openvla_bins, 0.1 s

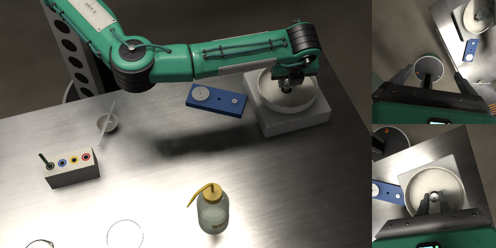R 266 -111 1257, 4 32 95, 99 -11 -1, 24. L 131 -441 1221, 6 55 83, -42 77 -48, 110. Camera 1097, -6 -55 -83

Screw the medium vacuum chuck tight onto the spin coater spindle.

128 128 128 132 154 166 0 128 128 128 128 128 128 255
